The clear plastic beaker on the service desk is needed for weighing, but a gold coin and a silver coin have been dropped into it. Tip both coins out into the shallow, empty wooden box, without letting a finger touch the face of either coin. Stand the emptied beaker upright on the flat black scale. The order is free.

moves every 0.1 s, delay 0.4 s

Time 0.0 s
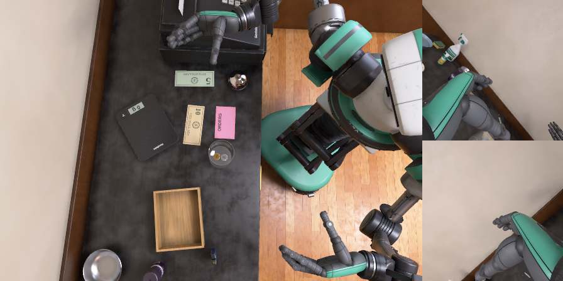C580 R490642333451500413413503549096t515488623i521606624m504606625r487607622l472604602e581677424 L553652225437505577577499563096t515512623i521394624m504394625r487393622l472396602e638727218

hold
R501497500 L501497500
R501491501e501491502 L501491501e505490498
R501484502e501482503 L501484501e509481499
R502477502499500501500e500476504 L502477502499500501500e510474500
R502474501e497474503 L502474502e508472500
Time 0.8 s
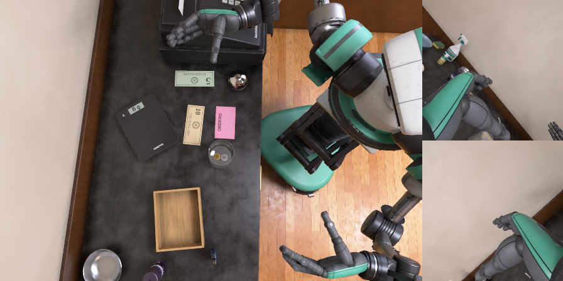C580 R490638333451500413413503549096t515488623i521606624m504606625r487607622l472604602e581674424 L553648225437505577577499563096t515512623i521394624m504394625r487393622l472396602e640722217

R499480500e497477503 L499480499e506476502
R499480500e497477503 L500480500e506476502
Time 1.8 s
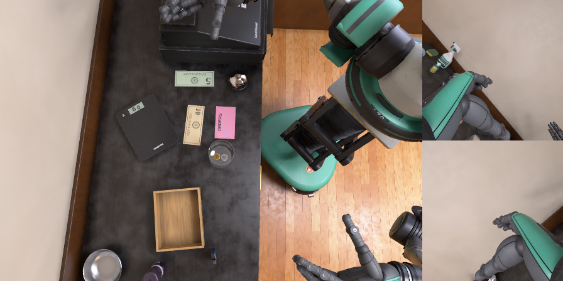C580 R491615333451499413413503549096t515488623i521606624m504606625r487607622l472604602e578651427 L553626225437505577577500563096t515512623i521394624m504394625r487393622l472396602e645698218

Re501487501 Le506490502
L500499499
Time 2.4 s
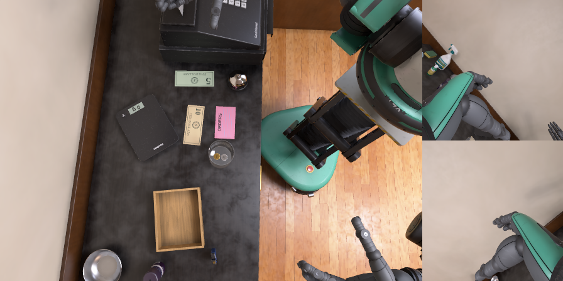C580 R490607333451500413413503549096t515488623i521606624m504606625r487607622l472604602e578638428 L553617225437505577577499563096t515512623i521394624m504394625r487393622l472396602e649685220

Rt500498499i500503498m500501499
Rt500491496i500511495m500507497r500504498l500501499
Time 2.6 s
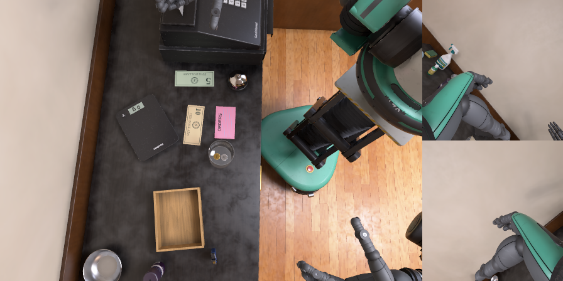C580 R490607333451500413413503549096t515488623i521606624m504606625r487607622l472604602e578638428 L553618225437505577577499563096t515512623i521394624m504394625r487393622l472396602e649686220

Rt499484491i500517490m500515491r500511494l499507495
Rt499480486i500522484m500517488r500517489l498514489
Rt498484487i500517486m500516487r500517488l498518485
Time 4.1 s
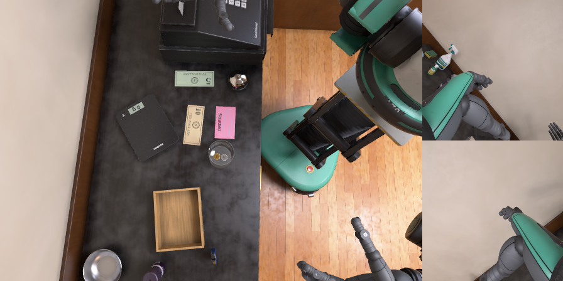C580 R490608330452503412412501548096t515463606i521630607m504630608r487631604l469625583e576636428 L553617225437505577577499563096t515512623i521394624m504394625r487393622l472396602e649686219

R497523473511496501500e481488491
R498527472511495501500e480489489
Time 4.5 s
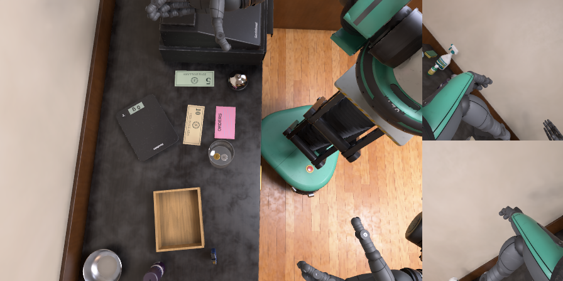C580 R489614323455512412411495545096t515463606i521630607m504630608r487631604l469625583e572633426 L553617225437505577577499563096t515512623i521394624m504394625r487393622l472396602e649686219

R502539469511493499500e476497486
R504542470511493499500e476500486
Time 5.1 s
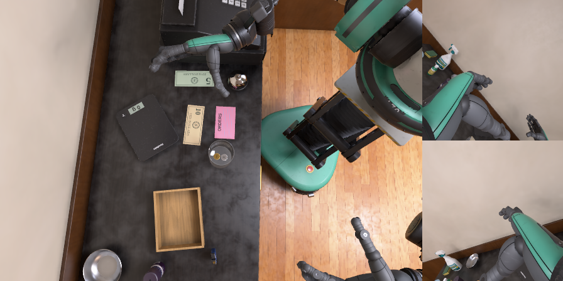C580 R489638302468535412405485529096t515463606i521630607m504630608r487631604l469625583e556627417 L553617225437505577577499563096t515512623i521394624m504394625r487393622l472396602e649686219

R512551483507494497500e484519489
R513549487506495496500e487521490
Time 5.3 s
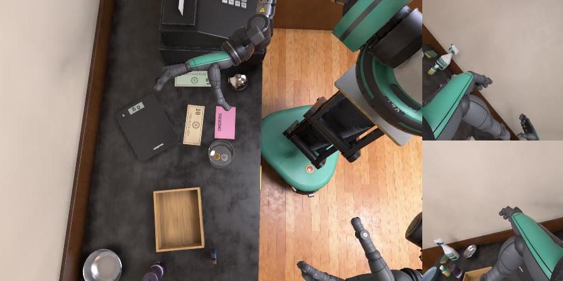C580 R490646298472540413404485524096t515463606i521630607m504630608r487631604l469625583e554628415 L553617225437505577577499563096t515512623i521394624m504394625r487393622l472396602e649685219

R514549491505495496500e491522493
R514547494504496496500e494523496
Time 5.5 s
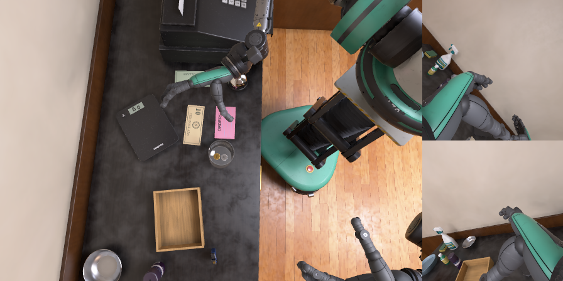C580 R492657293478546414403486518096t515463606i521630607m504630608r487631604l469625583e549630412 L553617225437505577577499563096t515512623i521394624m504394625r487393622l472396602e649685219

R514545498504497496500e497522496
R513541501504498496500e499520498
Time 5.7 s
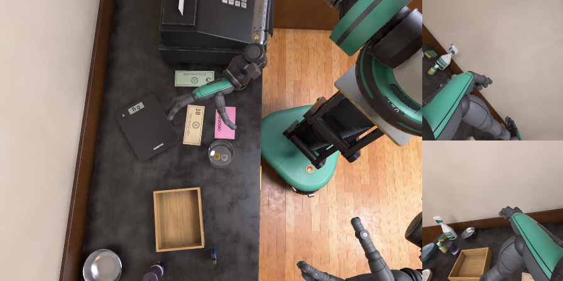C580 R495668290482550415402487513096t515463606i521630607m504630608r487631604l469625583e545635410 L553617225437505577577499563096t515512623i521394624m504394625r487393622l472396602e648686219

R513541504504499496500e502522501
R512536505503500496500e504520503
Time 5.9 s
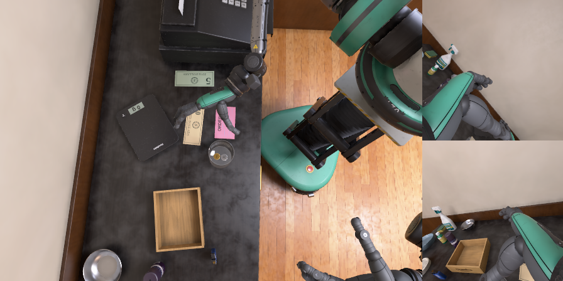C580 R498678288487554417401490509096t515463606i521630607m504630608r487631604l469625583e543639408 L553617225437505577577499563096t515512623i521394624m504394625r487393622l472396602e648685219

R511531507503500497500e506518502
R510528507503500497500
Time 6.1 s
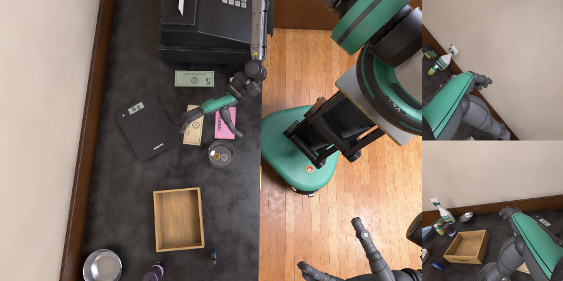C580 R501690288491557418400493507096t515463606i521630607m504630608r487631604l469625583e542646407 L553617225437505577577499563096t515512623i521394624m504394625r487393622l472396602e649685219

R509524508
R507520507502501498500e505510503
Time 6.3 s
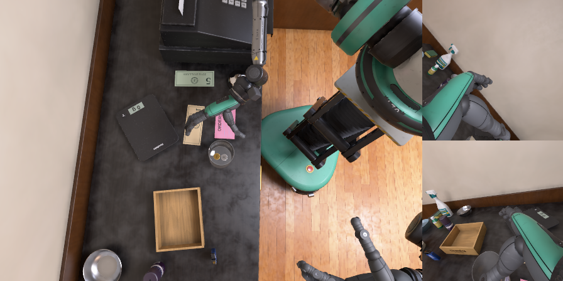C580 R503696289492559419400495506096t515463606i521630607m504630608r487631604l469625583e543649407 L553617225437505577577499563096t515512623i521394624m504394625r487393622l472396602e649686219

R505516506e506511503
R504512505e504506502
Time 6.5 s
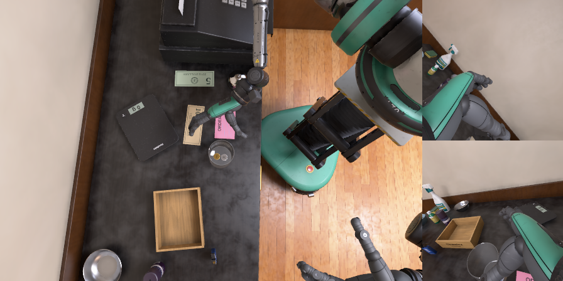C580 R505703290493560421400497506096t515463606i521630607m504630608r487631604l469625583e544653408 L553617225437505577577499563096t515512623i521394624m504394625r487393622l472396602e649685219

R503507503501500499500e502502501
Re501501501
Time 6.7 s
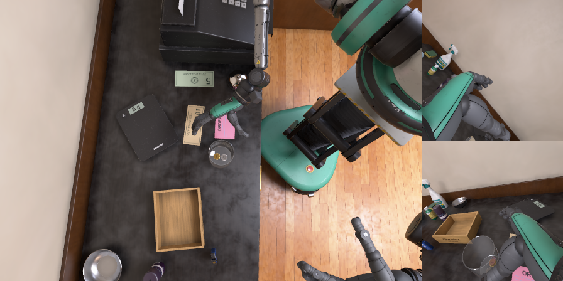C580 R507707292494561421400498506096t515463606i521630607m504630608r487631604l469625583e545655408 L553617225437505577577499563096t515512623i521394624m504394625r487393622l472396602e649685219

hold
hold
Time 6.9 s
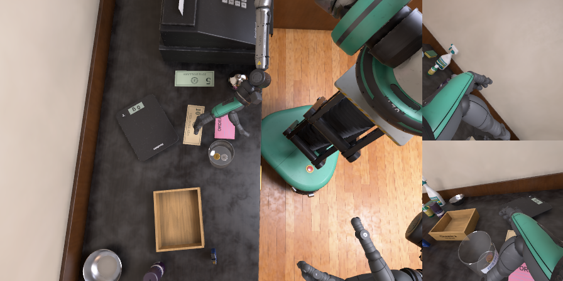C580 R508711293494562422400499507096t515463606i521630607m504630608r487631604l469625583e546658409 L553617225437505577577499563096t515512623i521394624m504394625r487393622l472396602e649685219

R499502498t500504504i500496504m500496504r500496504l501496504
R498506494t500510508i500491508m500490508r500491508l502492509
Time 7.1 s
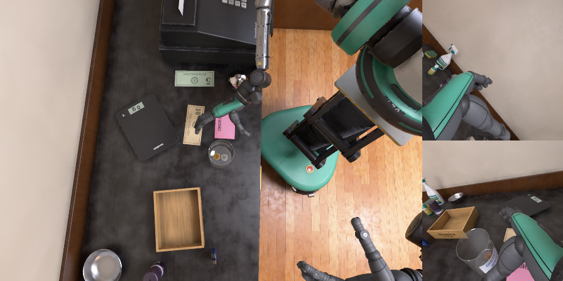C580 R509712293494563422400500507096t515463606i521630607m504630608r487631604l469625583e547658409 L553617225437505577577499563096t515512623i521394624m504394625r487393622l472396602e649685219

R498512487t500512510i500488510m500487510r500488510l502491510
R498517482t500510507i500487509m500487509r500488509l502492508
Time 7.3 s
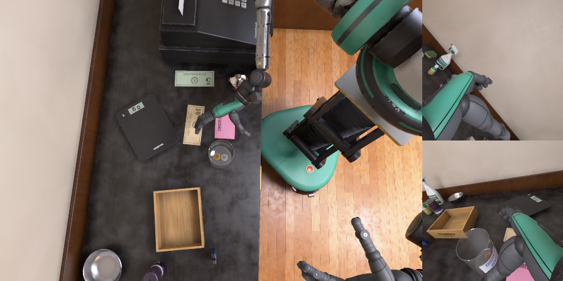C580 R509712293494563422400500507096t515463606i521630607m504630608r487631604l469625583e547658409 L553617225437505577577499563096t515512623i521394624m504394625r487393622l472396602e649685219

R499519480t500507505i500487509m500488508r500487508l501490508 L500500500
R499517480500500501500t500505503i500487508m500488507r500487507l500489509
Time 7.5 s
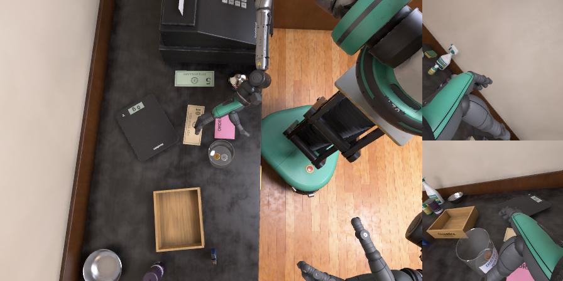C580 R508713293494563423400500507096t515465608i521628609m504629610r487629606l470623586e547659409 L553617225437505577577499563096t515512623i521394624m504394625r487393622l472396602e649685219

R500514483i500487506m500488504r500488505l500490507
R500511488t500503501i500485503m500488502r500489503l500490506
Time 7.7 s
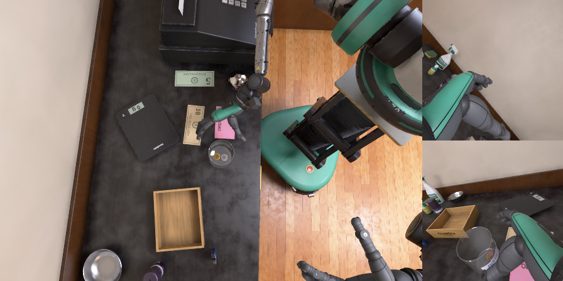C580 R508716290494563422400500507096t515473614i521620615m504620617r487621613l471617592e548666408 L553617225437505577577499563096t515512623i521394624m504394625r487393622l472396602e649685219

R500508493t500505503i500489502m500489501r500490501l501492505
R499504495t500508504i500491500m500488500r500488500
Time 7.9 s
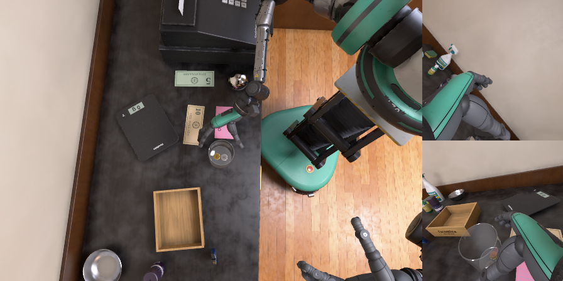C580 R507721284494563422400500507096t515478618i521611622m504611623r487611619l472609598e551678402 L553617225437505577577499563096t515512623i521394624m504394625r487393622l472396602e649685219

R500502498t500509504m500488500r500488500
Rt500512503i500496500m500495500r500495500l500497502
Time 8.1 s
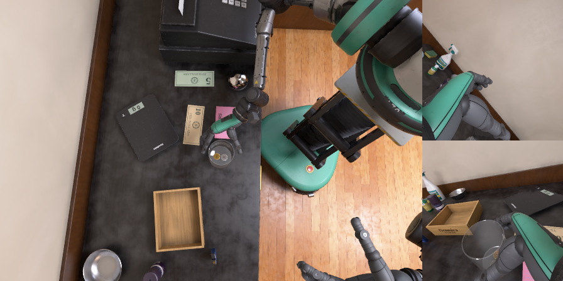C580 R507723282494563423400500507096t515480619i521604625m504605625r487606621l472605602e551681401 L553617225437505577577499563096t515512623i521394624m504394625r487393622l472396602e649685219

Rt500511502i500495500m500501500r500496500l500493503
Rt500501500i500498500m500498500r500496500l500491503
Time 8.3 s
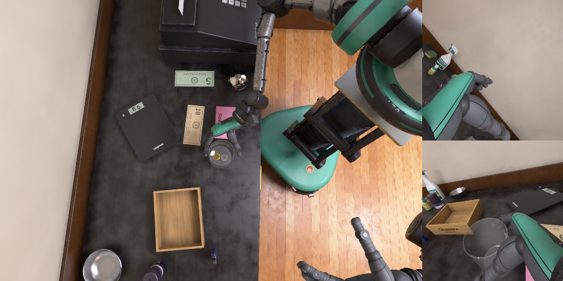C580 R507724280494563423400499507096t515482620i521596626m504598625r487599622l472600605e552683399 L553617225437505577577499563096t515512623i521394624m504394625r487393622l472396602e649685219

R500500500t500504502i500494501m500493500
Rt500512503i500491501m500490500
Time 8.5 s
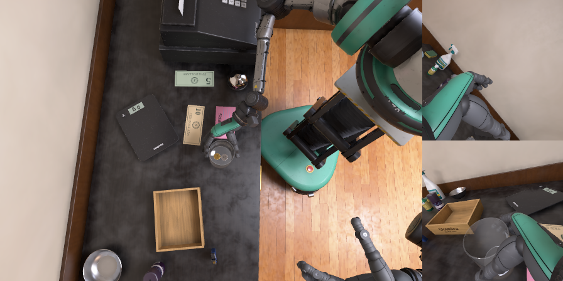C580 R507724280494563423400499507089t515488623i521592625m504592625r487591622l473598606e552684398 L553617225437505577577499563096t515512623i521394624m504394625r487393622l472396602e649685219

Rt501517503r500498500
Rt500521504i500488500m500489499l499501499
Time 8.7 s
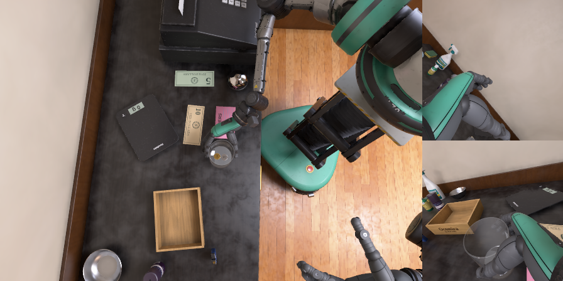C580 R507724280494563423400499507083t515494624i521590625m504593625r488589622l473591609e552684398 L553617225437505577577499563096t515512623i521394624m504394625r487393622l472396602e649685219

R500500500t499518503m500488499l499499499
R500496500i500487500m500487499r500497500l499500499
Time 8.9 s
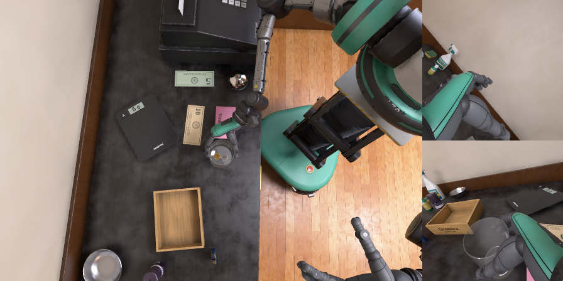C580 R507724280494563423400499507085t515491624i521590626m504591625r487588622l473586610e552684398 L553617225437505577577499563096t515512623i521394624m504394625r487393622l472396602e649685219

R500490500l499501498
R499480499
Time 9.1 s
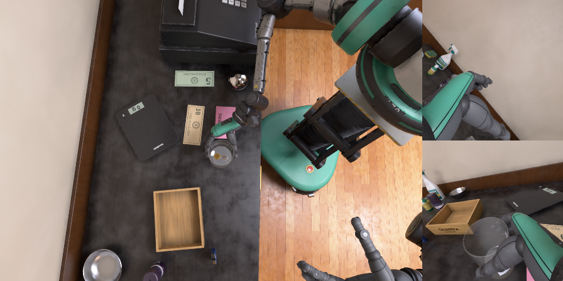C580 R507724280494563423400499507082t516494625i521590626m504592626r487588622l473585610e552684398 L553617225437505577577499563096t515512623i521394624m504394625r487393622l472396602e649685219

R497471497e488487500
R494464494504499503500
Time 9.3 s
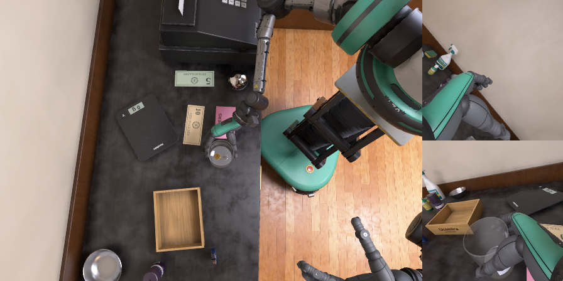C580 R507724280494563423400499507083t515493625i521590626m504592626r487588622l473583611e552684398 L553617225437505577577499563096t515512623i521394624m504394625r487393622l472396602e649685219

R492463492509498506500
R490467489510497507500
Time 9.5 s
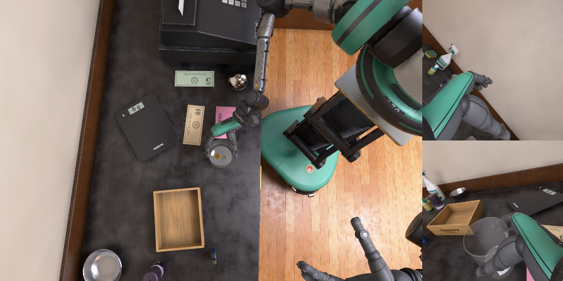C580 R507722280494563423400500507082t515494625i521590626m504592626r487588622l473583611e552683399 L553617225437505577577499563096t515512623i521394624m504394625r487393622l472396602e649685219

R489476488509497506500t499516503
R490485490507498505500
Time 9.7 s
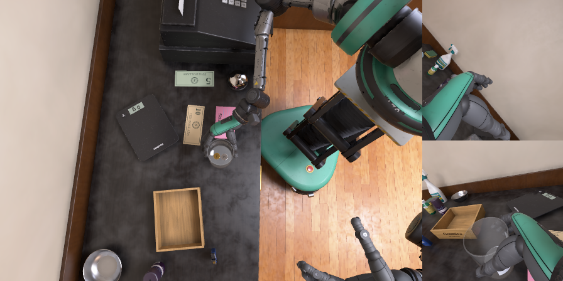C580 R506715279494563423400499507082t515494625i521590626m504592626r487588622l472584609e550681399 L553617225437505577577499563096t515512623i521394624m504394625r487393622l472396602e649685219

R493492494505499503500
R497497497
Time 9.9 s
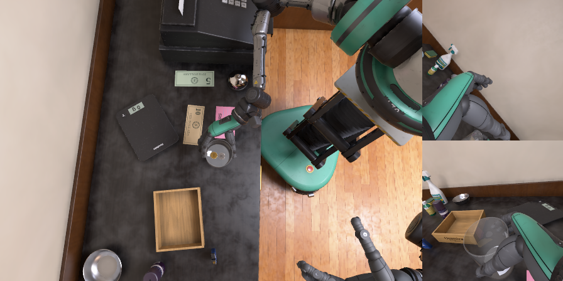C580 R504706277491570429400492505082t515494625i521590626m504592626r487588622l472584609e545678395 L553617225437505577577499563096t515512623i521394624m504394625r487393622l472396602e648686219

R500498499500500501500
hold
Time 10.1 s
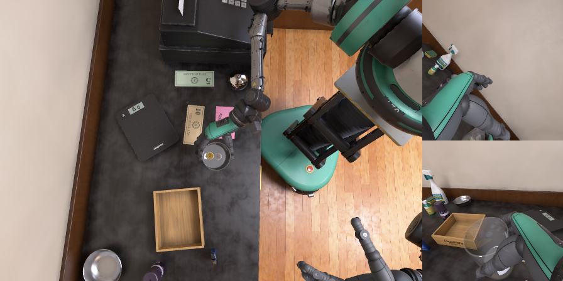C580 R502703275490573432401489503084t515492624i521590626m504592626r487588622l472584609e543678393 L553617225437505577577499563096t515512623i521394624m504394625r487393622l472396602e648686219

hold
R496499497502500501500
